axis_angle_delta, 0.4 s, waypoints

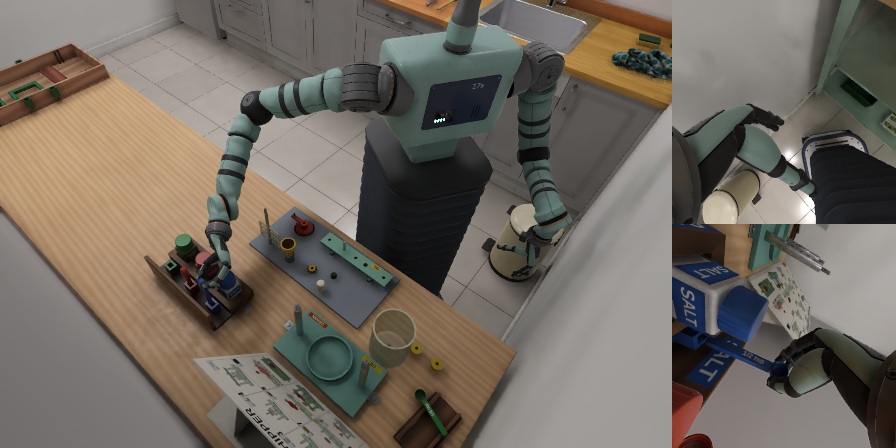R 238 -700 1027, 57 -76 -32, 82 55 15, 17, tips 13 24 104, 18 55 105, 3 53 105. L 307 153 878, -47 -43 -77, -70 -35 63, 81, tips 13 10 103, 18 -89 104, 3 -90 105. Base. Camera 813 -553 1896, -60 19 -78, 28 96 2

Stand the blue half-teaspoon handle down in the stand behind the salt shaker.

right position: 0.0 0.1 -1.0; rotation: 0.57 0.77 -0.27 0.1; gripper: 0.2; thumb: 0.1 1.0 -0.3; index: -0.1 -0.7 -0.2; middle: 0.0 -0.3 -0.1
left position: 0.0 0.0 0.0; rotation: -0.67 0.74 -0.03 0.1; thumb: 0.0 0.0 0.0; index: 0.0 0.0 0.0; middle: 0.0 0.0 0.0
base: 0.0 0.0 0.0
